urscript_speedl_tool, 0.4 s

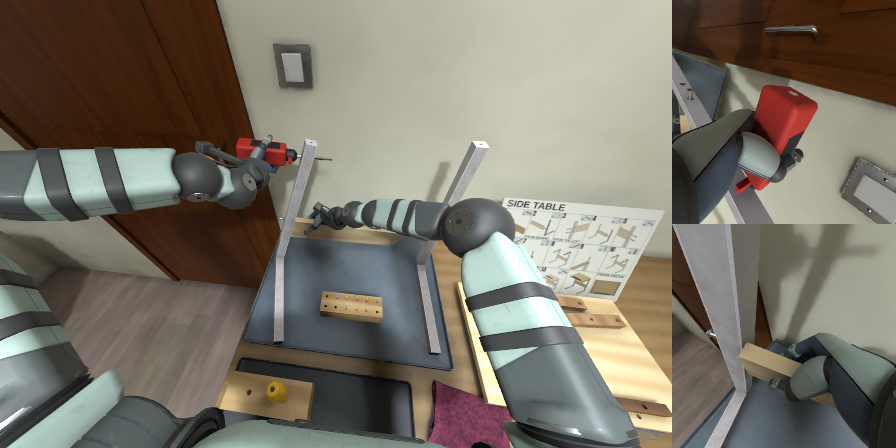R -95 537 463, -74 65 -20, -7 22 97, 12, tips 9 27 103, 18 49 105, 5 55 107, -9 57 103. L -153 270 504, 31 -35 89, 22 -88 -42, 9, tips 19 -27 101, 19 -51 104, 4 -46 101, -9 -54 101. Base. Head 6 48. Camera 699, 0 74 67, 100 0 0

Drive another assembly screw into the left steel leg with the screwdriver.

speedl(in_tool([0.000, 0.003, -0.001, 0.15, 0.00, 0.09]), a=5) # right
rq_move(255) # right
set_thumb([0.000, 0.000, 0.000]) # right
set_index([0.000, 0.000, 0.000]) # right
set_middle([0.002, -0.003, -0.003]) # right
set_ring([-0.002, 0.004, 0.000]) # right
speedl(in_tool([0.000, 0.000, 0.000, 0.00, 0.00, 0.00]), a=5) # left
rq_move(255) # left
set_thumb([-0.002, 0.001, 0.003]) # left
set_index([-0.002, -0.001, 0.003]) # left
set_middle([0.000, 0.000, 0.000]) # left
set_ring([0.000, 0.000, 0.000]) # left
set_base([0.000, 0.000, 0.000])
set_head([0.00, 0.00])
